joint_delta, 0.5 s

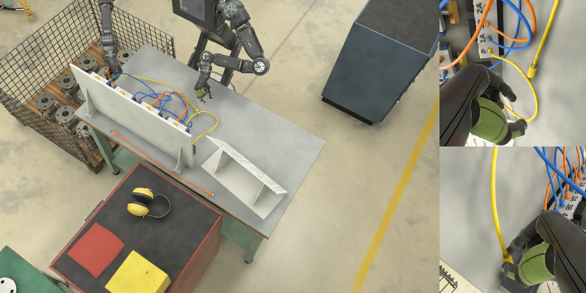R joints 74 52 -94 91 -102 35 112, 578 -237 870, 62 -23 -75, -2 95 -31, 4, tips 13 31 125, 16 55 126, 7 45 63, -10 43 56, -22 42 51. L joints 31 55 -75 134 -13 -98 37, 377 282 866, 24 70 -67, -95 32 0, 17, tips 15 -24 124, 15 -70 125, 6 -44 74, -10 -40 66, -21 -39 59. Torso joints 444. Base. Camera 1389 955 2550, -42 -24 -88, -54 84 3

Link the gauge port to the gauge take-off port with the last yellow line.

R560374485397472638513496t504523492i504478491m500500500r500499500l500500500 L500500500501499499500501t500500500i500500500m500500500r500500500l500500500
